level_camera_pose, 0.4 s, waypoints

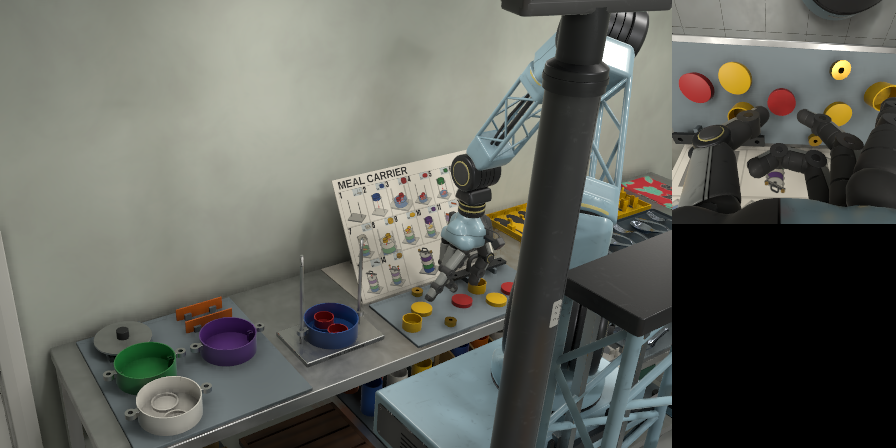R 319 901 1513, 0 100 -1, -85 0 -53, 38, tips 0 -33 176, 30 123 158, 0 28 178, -30 -26 119. Base. Camera 972, 1 45 89, 100 -2 0
R580725628500600499415500447038t500500500i500500500m500500500r500500500 B500500500

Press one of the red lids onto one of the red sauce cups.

R580733628500600499415500447037t500499500
